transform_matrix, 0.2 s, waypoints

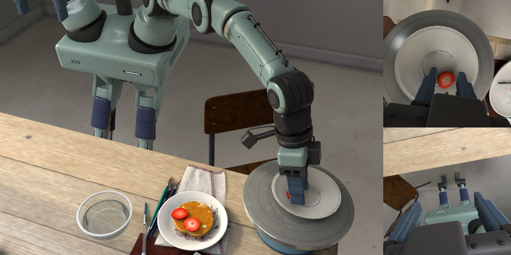R 297 9 360, 0 0 -100, 0 -100 0, 94. L 439 651 128, 15 27 -95, 99 -7 14, 38. Camera 985 597 746, -71 -23 -66, -31 95 0
right matrix: 1.000 0.000 0.000 0.297 0.000 -1.000 0.000 0.009 0.000 0.000 -1.000 0.360; gripper: 0.094
left matrix: 0.026 0.988 0.152 0.439 0.962 -0.066 0.265 0.651 0.272 0.139 -0.952 0.128; gripper: 0.038

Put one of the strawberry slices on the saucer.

right matrix: 1.000 0.000 0.001 0.297 0.000 -1.000 0.000 0.009 0.001 0.000 -1.000 0.361
left matrix: 0.019 0.989 0.146 0.439 0.962 -0.058 0.266 0.651 0.272 0.136 -0.953 0.129
